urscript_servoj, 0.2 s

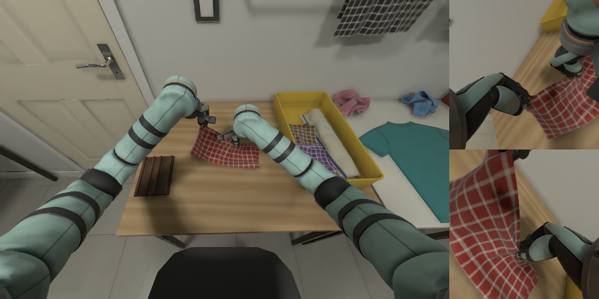R joints 51 18 -37 91 57 -111 80, 540 -43 48, -14 -2 -99, 98 10 -14, 0, tips 11 35 105, 19 43 106, 3 35 104. L joints 55 24 -29 103 68 -120 77, 545 72 142, -3 1 -100, -97 23 4, 0, tips 12 -40 101, 18 -47 105, 4 -46 103. Torso joints 235. Base. Head 0 46. Camera 144 0 550, 59 0 -81, 0 -100 0
servoj([0.8985, 0.3124, -0.6453, 1.5923, 1.0022, -1.9346, 1.4036]) # right
rq_move(255) # right
set_thumb([0.011, 0.035, 0.105]) # right
set_index([0.019, 0.043, 0.106]) # right
set_middle([0.003, 0.035, 0.104]) # right
servoj([0.9519, 0.4111, -0.5073, 1.7911, 1.1894, -2.0877, 1.3406]) # left
rq_move(255) # left
set_thumb([0.012, -0.040, 0.101]) # left
set_index([0.018, -0.047, 0.105]) # left
set_middle([0.004, -0.046, 0.103]) # left
set_torso([0.235])
set_base([0.000, 0.000, 0.0000])
set_head([-0.0011, 0.7990])

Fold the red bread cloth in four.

servoj([0.8980, 0.3166, -0.6391, 1.6023, 1.0114, -1.9471, 1.4072]) # right
set_thumb([0.018, 0.070, 0.084]) # right
set_index([0.015, 0.018, 0.093]) # right
set_middle([0.005, 0.026, 0.098]) # right
set_thumb([0.017, -0.061, 0.088]) # left
set_index([0.016, -0.026, 0.094]) # left
set_middle([0.004, -0.039, 0.099]) # left
